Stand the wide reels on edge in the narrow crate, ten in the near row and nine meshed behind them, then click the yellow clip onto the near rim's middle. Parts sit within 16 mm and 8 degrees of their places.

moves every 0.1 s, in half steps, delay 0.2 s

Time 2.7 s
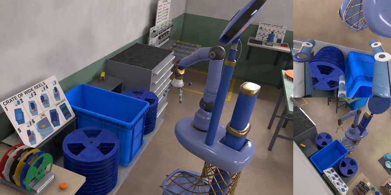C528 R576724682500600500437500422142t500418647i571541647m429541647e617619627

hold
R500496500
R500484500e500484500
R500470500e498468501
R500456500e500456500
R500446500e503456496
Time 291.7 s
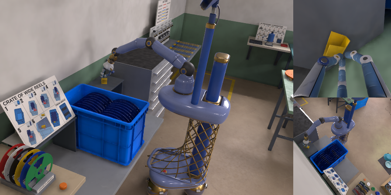C528 R430736770460591506408460495004t500494647i514508647m492504648e523644736

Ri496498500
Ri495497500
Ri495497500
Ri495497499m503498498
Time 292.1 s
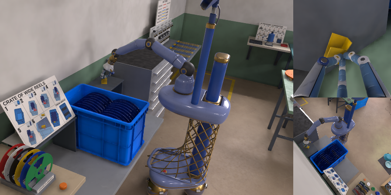C528 R430738770460591506408460495001t500495646i510506647m493505649e523646737

R505504496t500506496i488493493m514492491
R513504489t500520486i472484476m530482474
R525502481t500531474i461477457m541476454
R535500475t500525480i467481467m535479464
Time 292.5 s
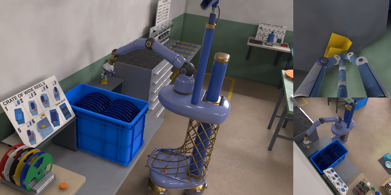C528 R431738770460591506408460495000t500496646i507505647m494505648e523646737

R540500471t500527478i465479463m537477460
R541498468t500531473i461476454m541475450
R544498470m541474450
R542498470t500531473
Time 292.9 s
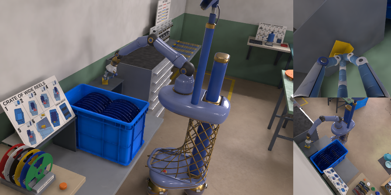C528 R438739764459591506409460495000t500497644i506505646m495505647e526638736

R537500474
R528500478t500532474
R516494487t500531473i462477454m540474450
R507484495t500526479i466479464m536477460
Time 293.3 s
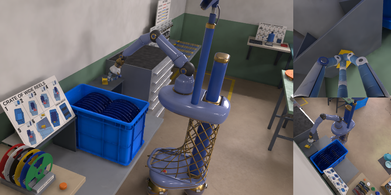C528 R446739758459591506409460495000t500498644i506505646m496505647e530630734

R502468499t500520484i471483472m531480469
R500450500t500515489i477487481m525484478
R500456500t500509493i485491488m518489486
R500478500t500503497i492496495m510494493
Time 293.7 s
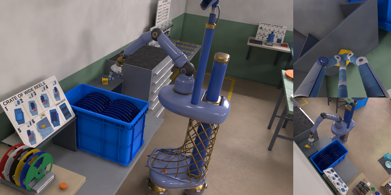C528 R448734757460591506409460495000t500497644i506505646m495505647e532626732

Rt500498500i499501499m503499498
Rt500498500
R499498498
R503496497499508498500t500495501i502503501m499501500
R513494495499522496500t500478503i516511503m484510503
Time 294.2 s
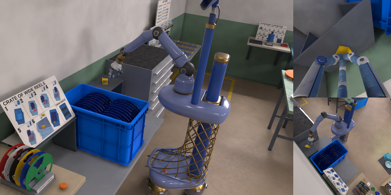C528 R448729757460591506408460495000t500494644i508505646m494505647e534623731

R522494491497538493500t500467502i530518502m469519502
R532496487496554489500t500464500i530517500m467519500
R533498487494564485500t500477499
R533500487492566486500t500490499i510505498m489505497
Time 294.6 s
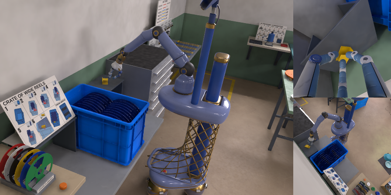C528 R450729756463592510408462509032t500474647i520514649m482513649e533620726

R530498490490566487500t500498500i503501499
R527498491489566489500m499499499
R520500492489566489500t500501500i500499500m500499500
R517502495487566490500
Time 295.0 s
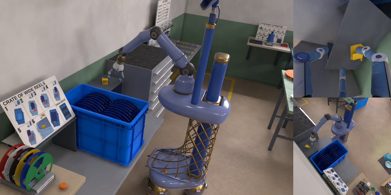C528 R458728754479596518419472552078t500452646i540525647m460525647e528619712

R510500498486566493500
R505500502485566495500m501499500
R500500504486564497500t500501501i499499500
R492500507485566500500
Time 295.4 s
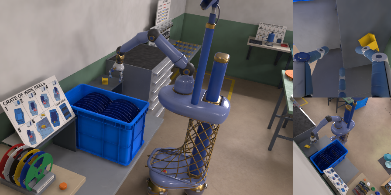C528 R462728753493598516453483586078t500453646i540524647m460524647e524622707

R485500510486566501500
R481502512484566502500
R474500515484564504500
R466500518486564508500
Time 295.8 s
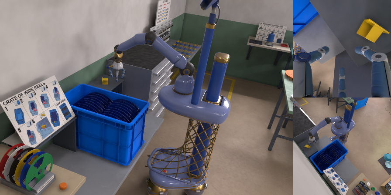C528 R461728754499600507498493600076t500454647i540523647m460523647e521628709

R461500520488564509500
R458500523489566511500
R451500524489566511500
R446500526490566513500
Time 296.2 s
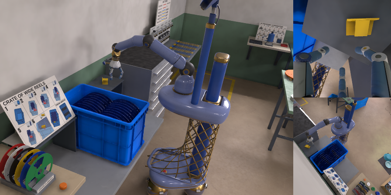C528 R454728757496600498544504590076t500454647i540523647m460523647e517635714

R440500528493566514500
R438500529495566515500
R441500526497560514500
R449502523499550513500
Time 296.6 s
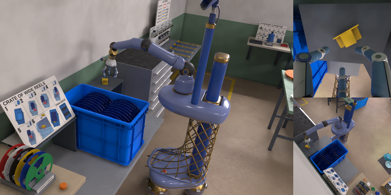C528 R442728762487599495580514559076t500454647i540523647m460523647e515645719

R458506519500540511500
R467510515499530509500
R480508508500518506500
hold
